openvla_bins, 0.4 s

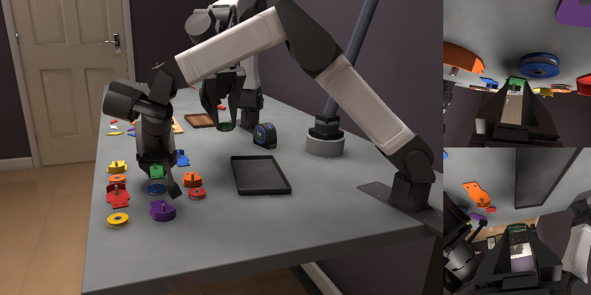R 8 -53 752, 22 90 -38, 96 -14 24, 35. L -145 57 762, -20 45 87, -96 9 -26, 29. Camera 323, 0 -94 -34

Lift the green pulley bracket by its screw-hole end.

128 128 128 128 128 128 85 141 118 124 127 132 116 64
